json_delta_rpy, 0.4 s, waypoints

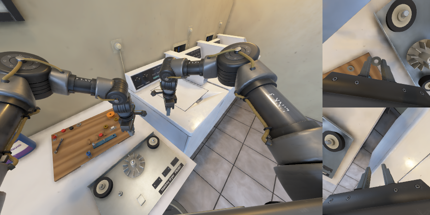R 594 -90 128, 0 0 -100, 100 1 0, 31. L 500 130 81, 0 0 -100, -99 11 0, 27. Base. Camera 132 -7 612, 72 -6 -69, -9 -100 0

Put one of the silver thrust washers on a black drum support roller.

{"right": {"position": {"x": 0.2, "y": 0.0, "z": -0.1}}, "left": {"position": {"x": -51.7, "y": -118.8, "z": 47.2}, "rotation": {"roll": 0.0, "pitch": 0.2, "yaw": 0.0}, "grip": 0.19}}
